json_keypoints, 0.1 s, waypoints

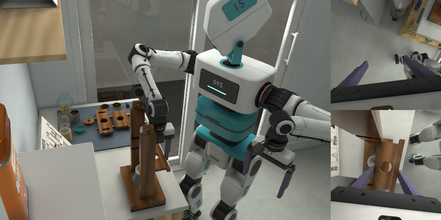R 462 -37 179, -2 -4 -100, -90 44 0, 83. L 329 369 267, 0 0 -100, 0 -100 0, 128. Base. Camera 1129 647 1042, -60 -58 -54, -72 69 5
{"right": {"points": [465.0, -32.1, 298.5, 508.3, -60.1, 178.5, 415.8, -14.5, 178.8]}, "left": {"points": [329.2, 369.4, 386.9, 329.1, 295.3, 266.9, 329.2, 443.3, 266.9]}, "base": [0.0, 0.0, 0.000]}

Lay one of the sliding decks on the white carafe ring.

{"right": {"points": [499.5, -48.9, 298.0, 538.3, -74.7, 178.1, 454.8, -33.4, 178.3]}, "base": [0.0, 0.0, 0.001]}
